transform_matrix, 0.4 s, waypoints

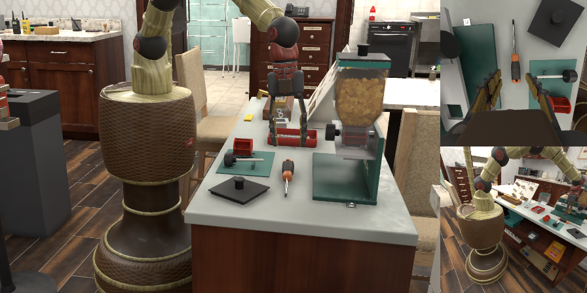R 725 -320 865, 13 -6 -99, -95 -30 -11, 60. Base. Camera 1109 -1416 1241, -45 83 -33, 88 48 0
matrix: 0.290 -0.948 0.130 0.725 -0.952 -0.300 -0.061 -0.320 0.097 -0.106 -0.990 0.865; gripper: 0.060
base: 0.000 0.000 0.000

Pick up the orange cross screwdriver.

matrix: 0.325 -0.946 0.002 0.729 -0.946 -0.325 0.002 -0.326 -0.001 -0.003 -1.000 0.783; gripper: 0.045
